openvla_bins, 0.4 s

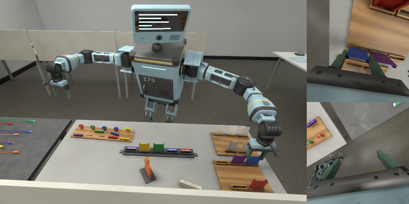R -654 -48 1187, -1 84 55, -95 -19 27, 110. L 550 300 889, 0 83 55, -100 -3 4, 63. Base. Camera 816, 1 -83 -55

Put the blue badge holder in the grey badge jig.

128 128 128 128 128 128 255 128 124 125 128 128 128 135 128 128 128
